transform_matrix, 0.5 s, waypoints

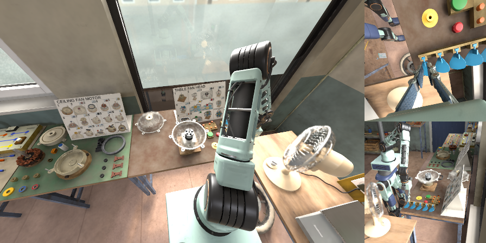R 346 -341 90, 0 0 -100, 100 1 0, 14. Base. Camera -3 121 789, 65 -12 -75, -18 -98 0
matrix: -0.015 1.000 -0.003 0.346 1.000 0.015 0.003 -0.341 0.003 -0.003 -1.000 0.090; gripper: 0.014
base: 0.000 0.000 0.000

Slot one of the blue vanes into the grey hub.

matrix: -0.007 1.000 -0.003 0.346 1.000 0.007 0.001 -0.341 0.001 -0.003 -1.000 0.068
